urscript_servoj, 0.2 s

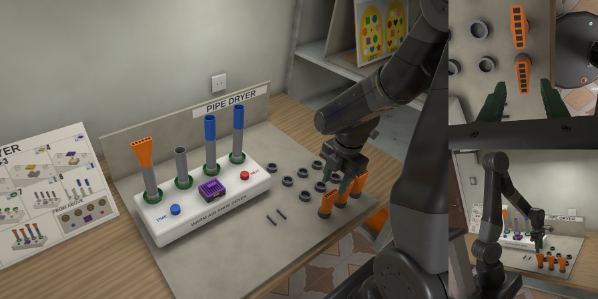R joints 18 25 115 0 40 -109, 352 -163 145, 0 1 -100, -100 0 0, 44. Torso joints 506. Base. Camera 44 415 743, 64 -43 -63, -56 -83 0
servoj([0.3140, 0.4345, 2.0110, 0.0062, 0.6990, -1.8937])
rq_move(152)
set_torso([0.506])
set_base([0.000, 0.000, 0.0000])

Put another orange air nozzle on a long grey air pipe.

servoj([0.3153, 0.4504, 2.0191, -0.0008, 0.6740, -1.8893])
